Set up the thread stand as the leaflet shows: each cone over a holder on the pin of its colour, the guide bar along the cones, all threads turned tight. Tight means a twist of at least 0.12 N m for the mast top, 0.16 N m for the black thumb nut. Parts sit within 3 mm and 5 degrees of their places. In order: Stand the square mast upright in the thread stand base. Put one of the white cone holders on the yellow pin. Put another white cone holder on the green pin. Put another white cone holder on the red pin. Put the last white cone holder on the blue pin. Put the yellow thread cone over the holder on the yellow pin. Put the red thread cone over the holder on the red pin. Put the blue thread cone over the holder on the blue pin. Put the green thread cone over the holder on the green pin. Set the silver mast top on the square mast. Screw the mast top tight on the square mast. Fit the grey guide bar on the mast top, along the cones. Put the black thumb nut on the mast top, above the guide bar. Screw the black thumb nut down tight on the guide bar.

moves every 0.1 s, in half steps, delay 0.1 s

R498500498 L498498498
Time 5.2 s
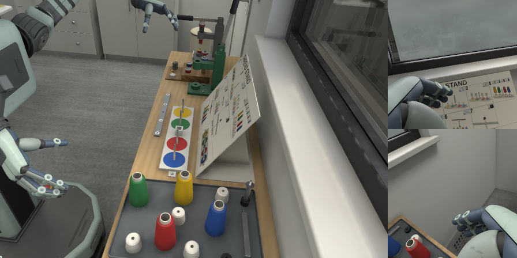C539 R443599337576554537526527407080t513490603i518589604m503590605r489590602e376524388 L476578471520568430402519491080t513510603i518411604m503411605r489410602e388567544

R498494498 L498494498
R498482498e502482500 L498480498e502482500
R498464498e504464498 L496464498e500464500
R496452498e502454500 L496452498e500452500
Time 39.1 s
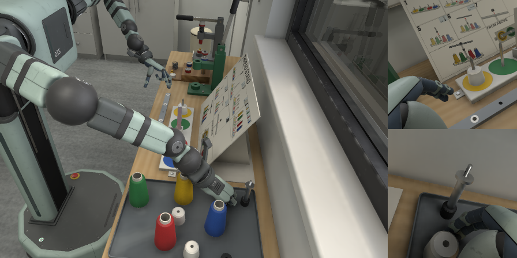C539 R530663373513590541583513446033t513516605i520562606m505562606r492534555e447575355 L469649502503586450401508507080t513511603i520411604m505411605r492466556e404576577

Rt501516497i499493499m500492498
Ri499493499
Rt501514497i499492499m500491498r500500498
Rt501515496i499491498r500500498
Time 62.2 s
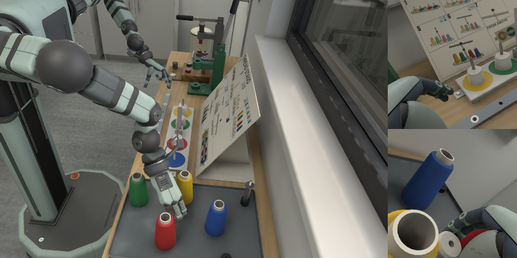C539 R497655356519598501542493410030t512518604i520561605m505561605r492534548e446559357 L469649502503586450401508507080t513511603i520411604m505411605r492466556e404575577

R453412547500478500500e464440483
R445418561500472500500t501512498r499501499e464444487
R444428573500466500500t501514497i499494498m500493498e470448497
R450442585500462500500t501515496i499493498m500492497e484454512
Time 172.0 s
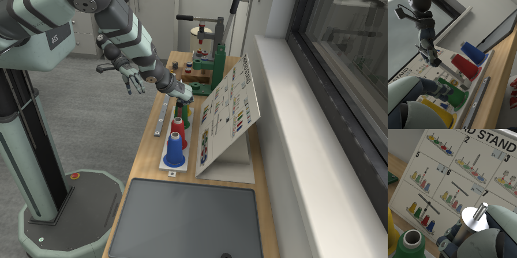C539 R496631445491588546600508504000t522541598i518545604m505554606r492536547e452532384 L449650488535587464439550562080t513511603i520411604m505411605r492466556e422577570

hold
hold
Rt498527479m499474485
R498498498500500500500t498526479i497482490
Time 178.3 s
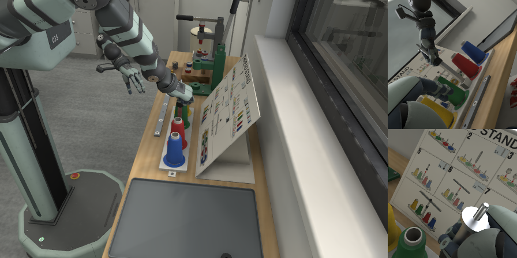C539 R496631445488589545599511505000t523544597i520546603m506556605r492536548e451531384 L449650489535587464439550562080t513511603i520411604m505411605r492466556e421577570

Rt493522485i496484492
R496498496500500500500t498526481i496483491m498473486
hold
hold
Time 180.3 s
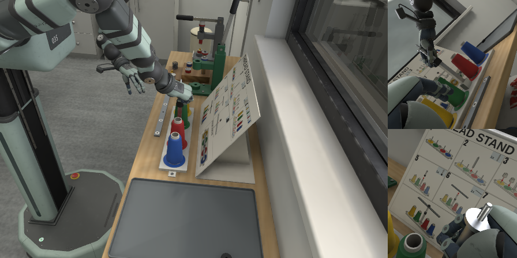C539 R496631447494588547600505503000t521543595i520547604m505551605r492536547e452532385 L449650488535587464439550562080t513511603i520411604m505411605r492466556e421577570

R497498472492498514500t501493499i507505503m501500500
Rt500495501i505504501m500498499
Rt499499501i502501499
Rt496498504i501503499m499497498r500499502
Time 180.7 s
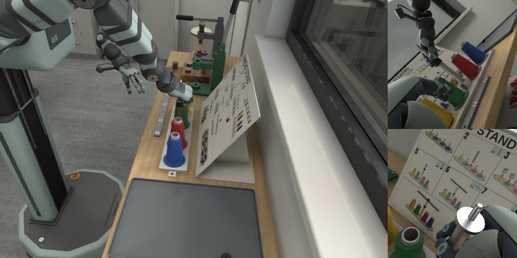C539 R496630444488589545599511504007t524535594i525551607m506558607r492536547e451531384 L449650488535587464439550562080t513511603i520411604m505411605r492466556e422577570

Rt493490507i499507500m499500497r500499504
Rt490482508i498510500m499504497r500499504
Rt486475507i497512500m499508497r500499505
Rt484477505i497509500m499508499r500499504
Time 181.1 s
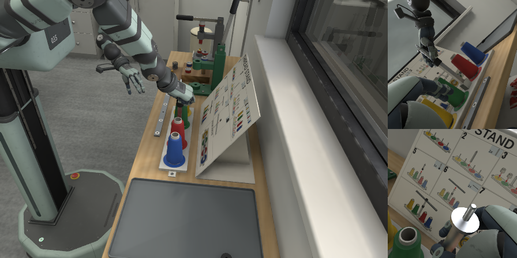C539 R496630443488589544599512503020t521525601i524559606m505559604r492535551e451530384 L448650488535587464439550562080t513511603i520411604m505411605r492466556e422577570

Rt490489501i497505500m500504501
R498500502t499500500r500500502
Rt504504500r500500501
Rt504504500i499499499
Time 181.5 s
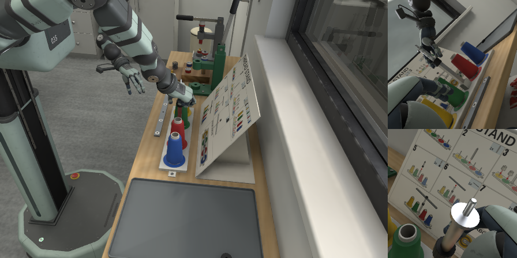C539 R496631443487589544599512504042t509510604i520565606m505565605r492534555e451530384 L449650488535587464439550562080t513511603i520411604m505411605r492466556e422577570

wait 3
R498498498
hold
hold
R498498498500482500500
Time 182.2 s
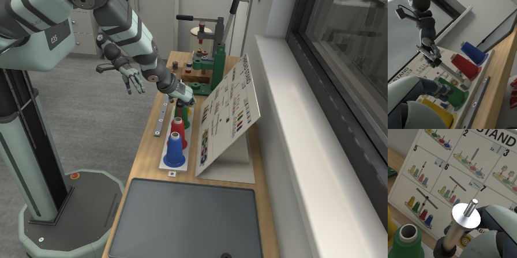C539 R496631443487589544599512504038t512513604i520564605m505565605r492534555e451530384 L449650488535587464439550562080t513511603i520411604m505411605r492466556e421577570

R500500498500462500500
R504500498500440500500
R504498500500424500500
R504498500502416498500
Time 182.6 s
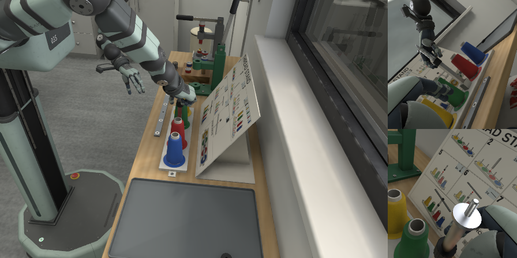C539 R496631443473589537592513536038t512513604i520564605m505565605r492534555e452533382 L449650488535587464439550562080t513511603i520411604m505411605r492466556e421577570

R502500502502416498500t500501500i500499500m500498500
R500500502500432500500t501503500m500499500
R496498502500450500500t501510499i500496500m500496499r500500499
R496498500500474500500t501500500i500501500m500499500r500500501
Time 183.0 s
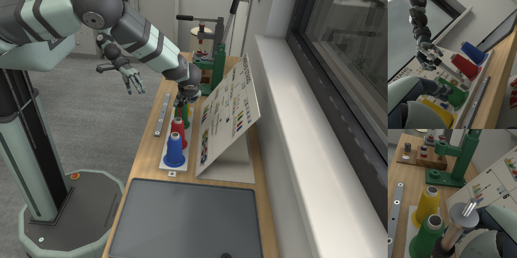C539 R496631443458589518560513579036t513515604i520563605m505564605r492534555e455540385 L449650488535587464439550562080t513511603i520411604m505411605r492466556e421577570

R496498498500492500500t500507499i500496500m500496499r500500499
Rt500497501i500501501m500501501r500500501
Ri500501500
Rt500499501i500499500m500500501
Rt500504500i500495500m500495500
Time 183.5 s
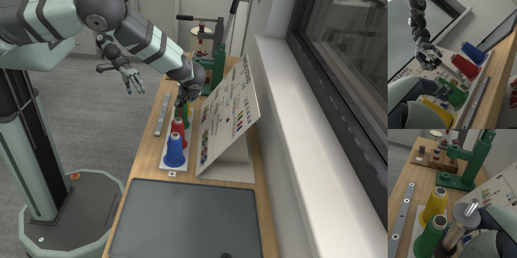C539 R496631443457589514553513584032t513517605i520563605m505562605r492534556e456541387 L449650488535587464439550562080t513511603i520411604m505411605r492466556e421577570

R496500500500502500500t500506500i500495500
Rt500505500i500495500m500494500
Rt500505500i500495500m500495500
R498498498500502500500t500504500i500495500m500500499
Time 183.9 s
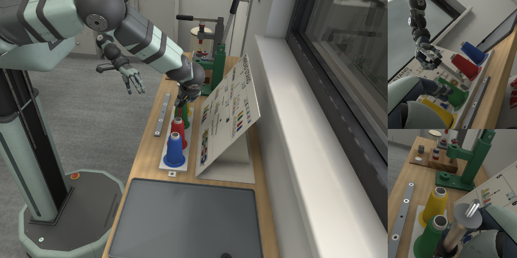C539 R496631443457589515554513583022t513522605i520557605m505558606r492534556e456541387 L449650488535587464439550562080t513511603i520411604m505411605r492466556e421577570

R498498498500506500500t499500500i500495500m500501499
R496498498500518500500t500509498i500496499m500494498r500500499
R496498496500534500500t503527489i498487495m499485495r500500498
R496498494500552500500t504531486i498486494m499483494
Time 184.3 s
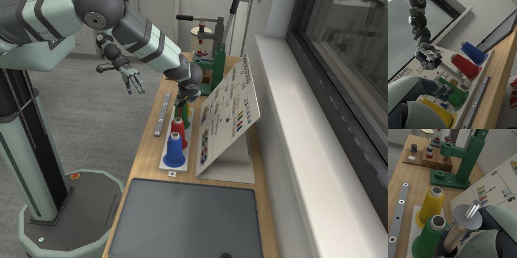C539 R496631443458589519562513577019t512524605i520554606m505557605r492534555e455540386 L449650488535587464439550562080t513511603i520411604m505411605r492466556e421577570

R496498494500566500500t505532485i498485494m499483493r500500497
R496498494500560500500t507534482i497484493m500480491
R498498494500544500500t510537478i496482492m500477488r500500498
R500498496500524500500t512540475i496480490m499474486r500500498
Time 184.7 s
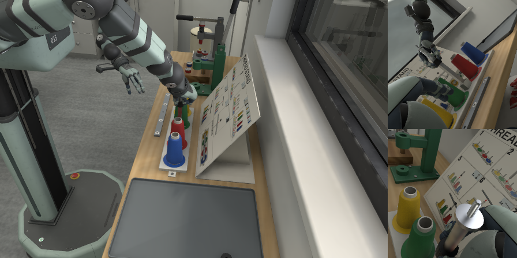C539 R495631443470589534588513545015t507527603i520553605m507558606r492534552e452535382 L448650488535587464439550562080t513511603i520411604m505411605r492466556e421577570

Rt514541473i497478489m498473485r500500498
R502500492t517541473r500500498
Rr500500498
R502500494500504500500
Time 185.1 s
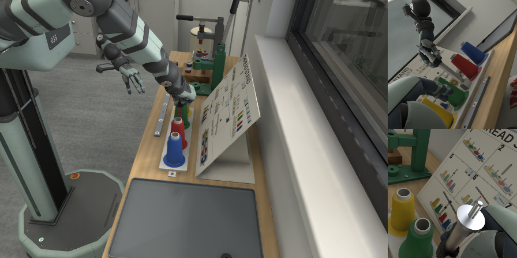C539 R495631444472589536591513540015t505528603i519552605m505558606r492534550e452533382 L449650488535587464439550562080t513511603i520411604m505411605r492466556e422577570

R500498494500522500500t517540473m499472485r500501498
R498498494500540500500
R498500494500548500500
R498500492500546500500t520540473m499471483r500501499
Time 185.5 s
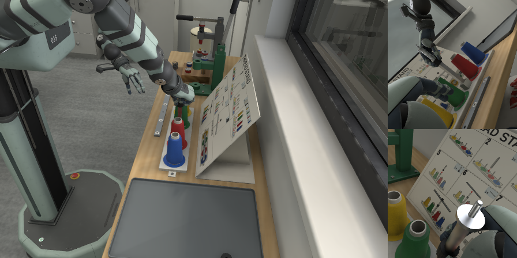C539 R495631444479589541597513522013t503529602i520552605m505559606r492535548e451532383 L448650488535587464439550562080t513511603i520411604m505411605r492466556e422577570

R500500490500530500500
R502500490498514500500
R502498484498506500500t505539472i497481490m499471485
Rt496522485i498481490m499472485
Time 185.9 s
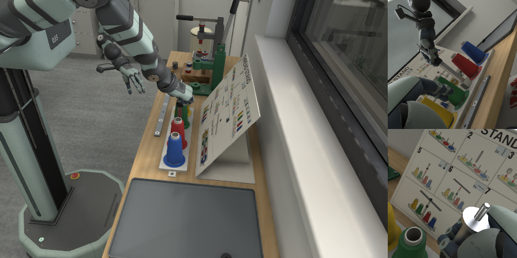C539 R496631445488589544599511505000t523543597i518546602m505556605r492536547e451531385 L449650489535587464439550562080t513511603i520411604m505411605r492466556e421577570

R496498494500500500500
Rt497525482i497483491m499473486
hold
Rt498526480i498483491
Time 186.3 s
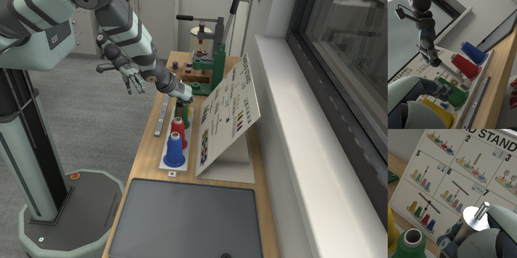C539 R496631445491589545600508504000t523542598i519545603m505555605r492536547e451531385 L449650488535587464439550562080t513511603i520411604m505411605r492466556e422577570

R496498498500500500500
hold
Rt497526480m499474486
hold
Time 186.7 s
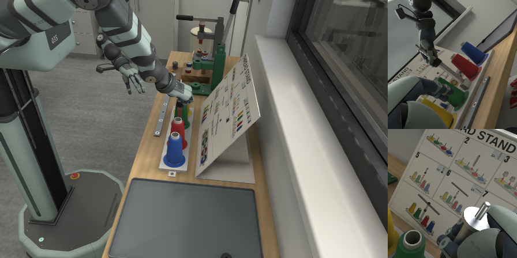C539 R496631446493589546600506504000t523543598i518545603m505554605r492536547e452531386 L449650488535587464439550562080t513511603i520411604m505411605r492466556e422577570

R496498498500500500500
Rt498525479i497484492
hold
Rt498524478i496485492
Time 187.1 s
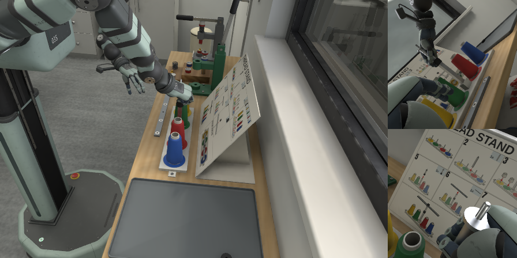C539 R496631446494589546600504503000t524542598i520545603m504553605r492536547e452531386 L449650488535587464439550562080t513511603i520411604m505411605r492466556e422577570

Ri494485492
Rt497521481i493486493m500479489
R494498490498498510500t498507493i494498500m500491497
R492498480496498516500t500496498i498505503m500501500
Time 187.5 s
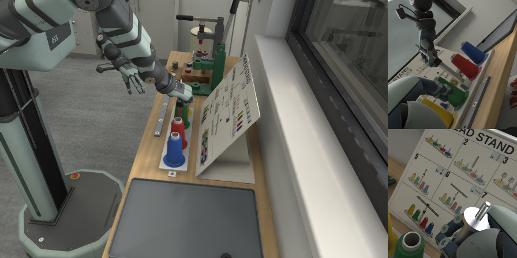C539 R496631446494589546600505503000t524541597i524545603m504552605r492536547e452531386 L449650488535587464439550562080t513511603i520411604m505411605r492466556e421577570

R492498478494498514500t500495498i499506503
Ri501505502m500499499
Rt499498500i500503500
R498502492500500504500t497496503i500503499m500498498r500499502
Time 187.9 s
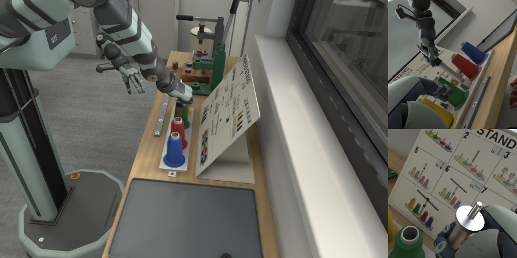C539 R496631444488589544599511504007t526535595i523551607m505558607r492536547e451530385 L448650488535587464439550562080t513511603i520411604m505411605r492466556e421577570

Rt495491506i500506498m500501498r500499503
Rt491482508i500511498m500506498r500499504
Rt488475508i498512500m501511499r500499505
Rt484477505i498509501m501508500r500499505
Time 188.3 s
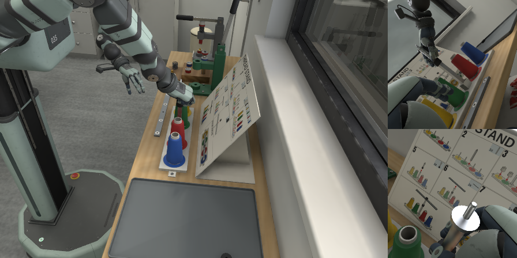C539 R496630443488589544599512503022t522525602i522559605m505561605r492535551e451530385 L448650488535587464439550562080t513511603i520411604m505411605r492466556e422577570

R498500500t490490501m501503500
Rt497500499m500498500
Rt501504499i499500500r500500501
hold
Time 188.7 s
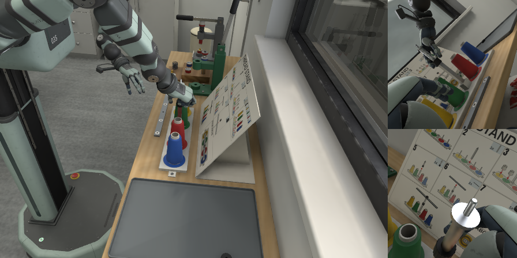C539 R496631443487589544599513504042t511511604i521566606m505566605r492534555e451530385 L449650488535587464439550562080t513511603i520411604m505411605r492466556e422577570

Rt501502501i500499500
Rm500500501
hold
hold
hold
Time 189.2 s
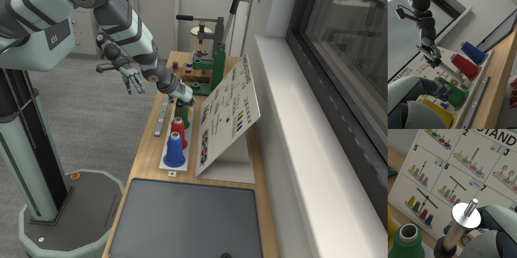C539 R495631443487589544599513504039t512513605i520565606m505565606r492534555e451530385 L449650488535587464439550562080t513511603i520411604m505411605r492466556e421577570

R498498498500482500500
R500498498500462500500
R504500498500440498500
R504500500500424498500
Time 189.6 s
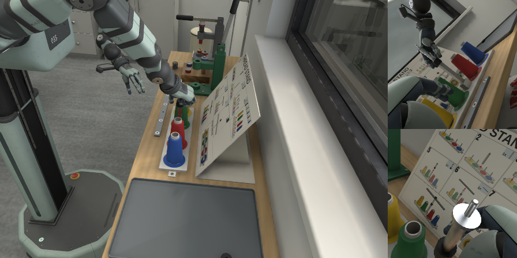C539 R495631443479589540597513522038t512514605i520565606m505565606r492534555e451531383 L448650488535587464439550562080t513511603i520411604m505411605r492466556e421577570

R504498500502416500500
R502498502500416500500t500502500i500498500m500498500
R498500502500430498500
R496500502500450500500
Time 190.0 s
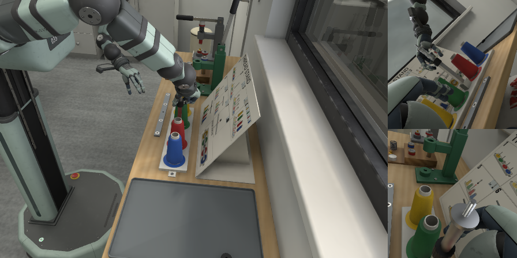C539 R496631443460589521567513573037t512514605i520564606m505564606r492534555e454538385 L449650488535587464439550562080t513511603i520411604m505411605r492466556e421577570

R496498500500474500500
hold
hold
hold
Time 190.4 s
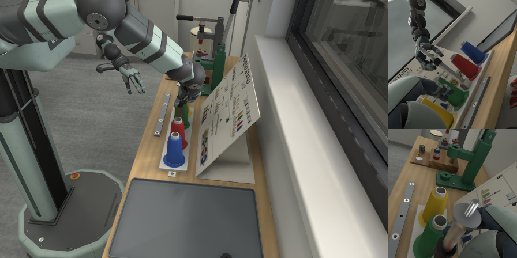C539 R496631443457589514553513584035t512515605i520563606m505563606r492534555e456541388 L449650488535587464439550562080t513511603i520411604m505411605r492466556e421577570

R498498500t500502500i500497500m500498500
R498498500502502502500t500506500i500493500m500494500
R498498500
R498498498500502500500t500506500i500493500m500494500
Rt500506500i500493500m500494500
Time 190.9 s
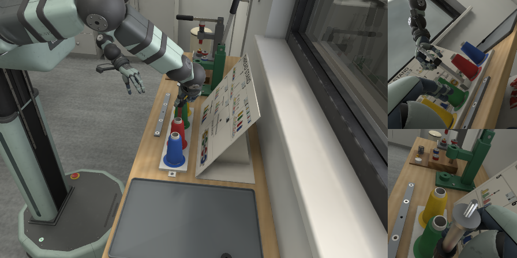C539 R496631443456589515554513583026t512519605i520558606m505559606r492534555e456542387 L449650488535587464439550562080t513511603i520411604m505411605r492466556e421577570

R496500498500504500500t500506500i500493500m500499500
R496500498500518500500t500502499i499497499m500498499
R496498496500534500500t502520493i498490496m500489495r500500499
R496498494500554500500t505535482i496483492m499481491r500500497
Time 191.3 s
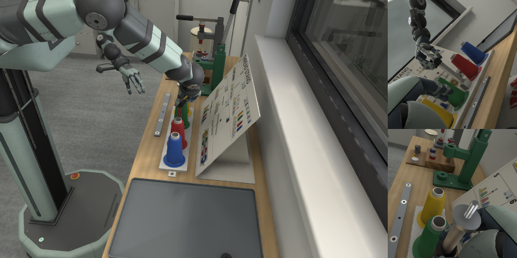C539 R496631444457589517559513580019t512522605i521553606m505557606r492534555e455540387 L449650488535587464439550562080t513511603i520411604m505411605r492466556e421577570

R496498494500566500500i497482492
R496498494500560500500t507535482i497482492m498480490
R500498492500546500500t511537479i497480491m499477488r500500498
R500498494500526500500t513540476i496479490m500473486r500500498
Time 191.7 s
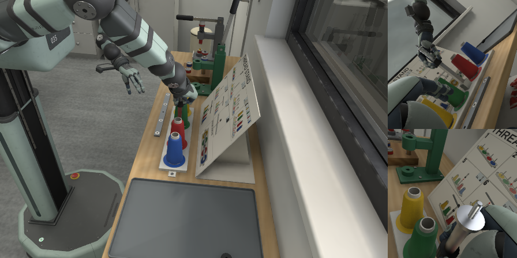C539 R495631444468589533586513549015t507526603i521551605m504558606r492534552e453534383 L448650488535587464439550562080t513511603i520411604m505411605r492466556e421577570

Rt514541474i495478489m504474486r500500498
Ri494477488m504473485r500500498
Rt515540473r500500498
R500498496500504500500
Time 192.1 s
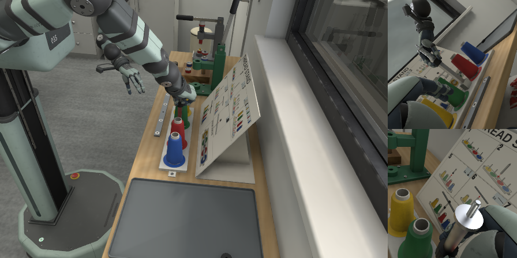C539 R495631443472589537591512539014t506527603i521551605m503557605r492534550e452533383 L449650488535587464439550562080t513511603i520411604m505411605r492466556e422577570

R500498496500520500500
R498498496500538500500t516540474m501473485r500501499
R498498494500548502500
R498500494500548502500
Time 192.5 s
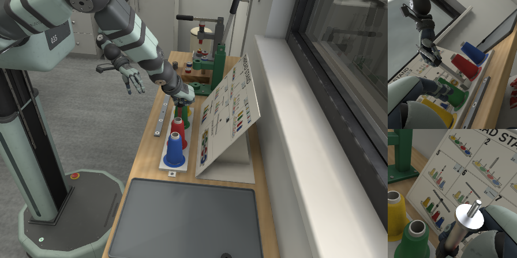C539 R495631444479589541597512522013t504528602i521550605m504558606r492534549e451532383 L449650488535587464439550562080t513511603i520411604m505411605r492466556e422577570

R500500494500532500500t520539474i495477488m499471484r500501499
R500500492
Rt524539474m498470482
hold
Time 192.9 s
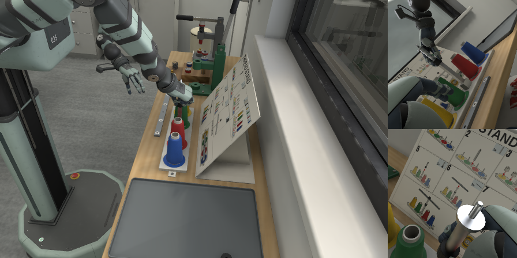C539 R495631444486589544599513505012t501529601i521550605m506558606r492536547e451530386 L449650488535587464439550562080t513511603i520411604m505411605r492466556e422577570

R498500496500500500500i495477487m498470482r499501499
hold
hold
R498498492t514541471i495478488m499468481
Rt496525483i496481490m499472486
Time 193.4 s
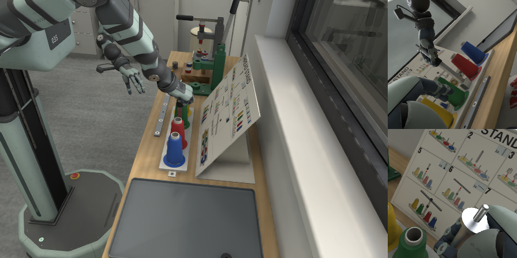C539 R496631445487589544599512505000t523541598i519545603m505556605r491536547e451530386 L449650489535587464439550562080t513511603i520411604m505411605r492466556e422577570

Rt496523485i497482491m499473487
R496498486t496512494i498491496m499486495
R498498484498502506500t501500499i500501500m499500499
R498498482t501499499i500502500m499501499
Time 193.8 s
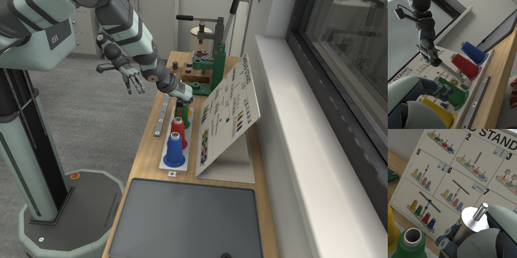C539 R496631445489589545599510505000t523541598i519545604m505556606r491536547e451530386 L449650488535587464439550562080t513511603i520411604m505411605r492466556e422577570

Rt500499499i500502500
Rt499499499m500499499
Rt498496501i499501499m500499499r500500501
Rt495489504i499506500m500503499r500499502
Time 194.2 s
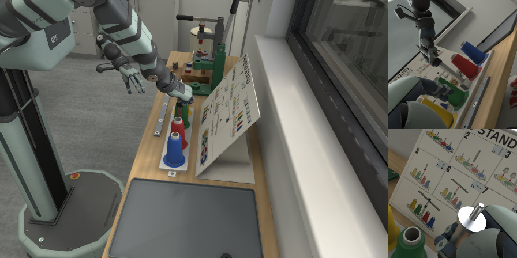C539 R495630445488588545599512504003t525539598i520550605m505559606r491536547e451530386 L448650488535587464439550562080t513511603i520411604m505411605r492466556e422577570

Rt490478506i500512500m500508499r501498505
Rt487472506i500515500m500510500r501498505
Rt482471504i500511500m500506500r500498506
Ri500505500m501501500r500499504
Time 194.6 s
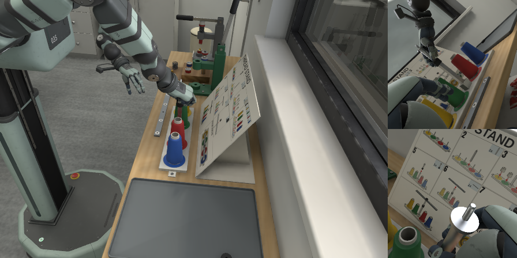C539 R496630443487589544599512503028t520522603i520560605m505566605r492535551e451529385 L449650488535587464439550562080t513511603i520411604m505411605r492466556e422577570

Rt497499500i500500501m501498500r500500503
Rt503506500m500497500
Rt504508500i500499500
hold
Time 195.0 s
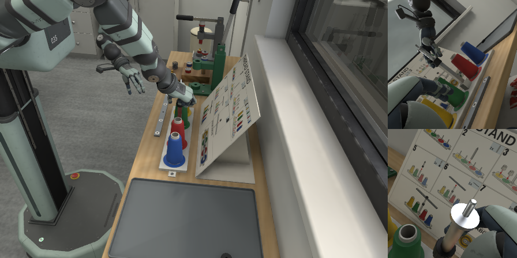C539 R496631443487589544599513504044t510509604i520565606m506566605r492534555e451530385 L449650488535587464439550562080t513511603i520411604m505411605r492466556e421577570

hold
hold
hold
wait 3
R498486494 L508498494490506512500t500498501i500505501m500502500
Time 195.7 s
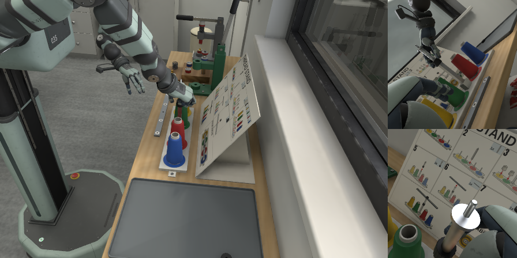C539 R496631443487589544599513504038t512514604i520565605m505565605r492534555e451530386 L449650488535587464439550562080t513511603i520411604m505411605r492466556e421577570

R500472484500502500500 L518498492475510529500t500495501i500508501m500506500
R505462456500502498500 L528498491465512549500t500492501i500511501m500509500
R508460426502504496500 L532498489463514565500t500490501i500511500m500511500
R510472398502506494500 L534496489468512577500t500489500i500511500m500511500
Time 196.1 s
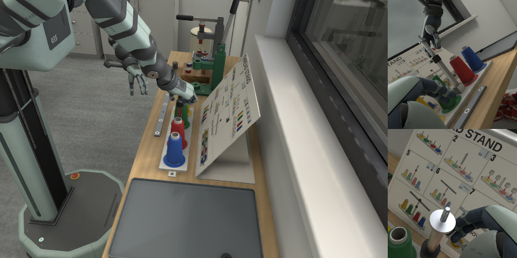C539 R497625437488589544599512503038t512514604i520565605m505565605r492534555e448526382 L452650486508584446431544558073t513504604i520421606m505417605r492466556e424571570

R511492380502508492500 L530496489478508584500t500488500i500511500m500511500
R509516376502510488500 L526496491486504586500t500489500i500511500m500511500
R507536380504512486500 L522498490496500586500t500489500i500504500m500511500
R506554386504512486500 L518500490504496586500t500496500i500505500m500505500
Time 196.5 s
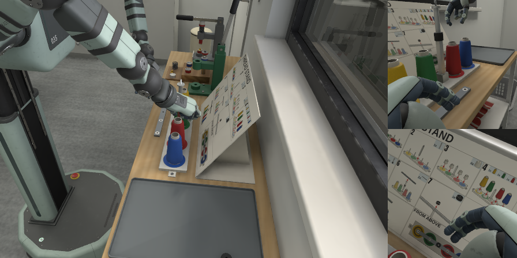C539 R499625412498589546600505496038t512514604i520565605m505565605r492534555e441526365 L457649484458564436419505558046t513491605i520434606m505431605r492466556e434564564

R506564390504512488500 L516500490512492584500t500497500m500505500
R506570396502512488500 L516500492520488582500t500497500
R506574400502510490500 L514498494528482579500t500501500m500501500e535488465
R504566412502508492500 L510498494536478575500t500489499i500506499m500505499r500500499e529488469
